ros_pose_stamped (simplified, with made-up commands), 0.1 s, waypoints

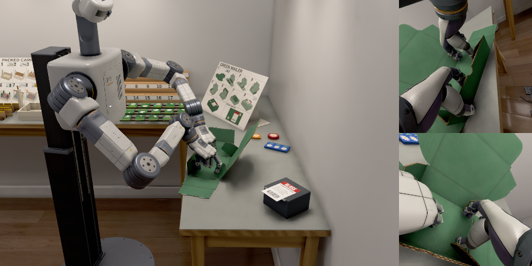R 478 57 827, 1 5 -100, 99 -17 0, 58, tips 15 11 124, 24 83 126, 6 84 125, -10 40 66, -22 39 59. L 437 169 815, 2 -1 -100, -67 74 -3, 61, tips 15 -8 125, 23 -88 125, 6 -80 124, -10 -41 64, -21 -40 58. Base. Camera 736 -1294 1594, -19 89 -40, 98 21 0
right_pose: {position: {x: 0.4782, y: 0.0569, z: 0.8271}, orientation: {x: -0.765, y: -0.643, z: -0.022, w: 0.017}}
right_gripper: {position: 0.0579}
right_thumb: {thumb_x: 0.0149, thumb_y: 0.0106, thumb_z: 0.1244}
right_index: {index_x: 0.0243, index_y: 0.0832, index_z: 0.1255}
right_middle: {middle_x: 0.0063, middle_y: 0.0836, middle_z: 0.1252}
right_ring: {ring_x: -0.0099, ring_y: 0.0403, ring_z: 0.0662}
right_little: {little_x: -0.0216, little_y: 0.0394, little_z: 0.0590}
left_pose: {position: {x: 0.4372, y: 0.1690, z: 0.8154}, orientation: {x: -0.360, y: 0.933, z: -0.010, w: 0.009}}
left_gripper: {position: 0.0612}
left_thumb: {thumb_x: 0.0153, thumb_y: -0.0080, thumb_z: 0.1247}
left_index: {index_x: 0.0234, index_y: -0.0881, index_z: 0.1248}
left_middle: {middle_x: 0.0059, middle_y: -0.0804, middle_z: 0.1242}
left_ring: {ring_x: -0.0096, ring_y: -0.0408, ring_z: 0.0643}
left_little: {little_x: -0.0209, little_y: -0.0397, little_z: 0.0579}
base: {forward: 0.0000, left: 0.0000, turn_left: 0.000}

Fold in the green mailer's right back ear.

right_pose: {position: {x: 0.4792, y: 0.0575, z: 0.8256}, orientation: {x: -0.763, y: -0.646, z: -0.020, w: 0.017}}
right_gripper: {position: 0.0581}
right_thumb: {thumb_x: 0.0158, thumb_y: 0.0096, thumb_z: 0.1244}
right_index: {index_x: 0.0243, index_y: 0.0838, index_z: 0.1256}
right_middle: {middle_x: 0.0064, middle_y: 0.0832, middle_z: 0.1249}
right_ring: {ring_x: -0.0103, ring_y: 0.0404, ring_z: 0.0666}
right_little: {little_x: -0.0213, little_y: 0.0394, little_z: 0.0591}
left_pose: {position: {x: 0.4344, y: 0.1729, z: 0.8037}, orientation: {x: -0.360, y: 0.933, z: 0.005, w: 0.002}}
left_gripper: {position: 0.0600}
left_thumb: {thumb_x: 0.0150, thumb_y: -0.0089, thumb_z: 0.1248}
left_index: {index_x: 0.0235, index_y: -0.0852, index_z: 0.1252}
left_middle: {middle_x: 0.0060, middle_y: -0.0815, middle_z: 0.1255}
left_little: {little_x: -0.0214, little_y: -0.0397, little_z: 0.0571}
base: {forward: 0.0001, left: -0.0001, turn_left: -0.001}
